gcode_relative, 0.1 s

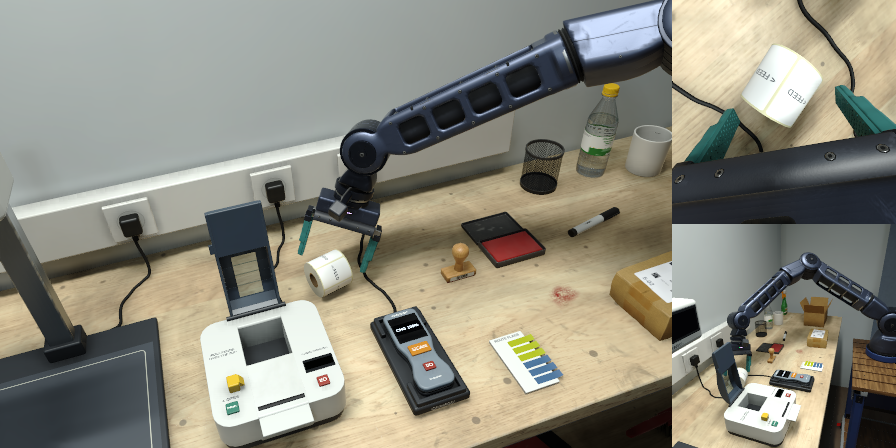R 806 434 61, -7 36 -93, 43 85 29, 110. Camera 44 634 756, 76 -21 -62, -31 -95 -6

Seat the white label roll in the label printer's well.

G91 G1 X-1.4 Y2.1 Z1.6 A-2.8 B-4.3 C4.7 S109.9
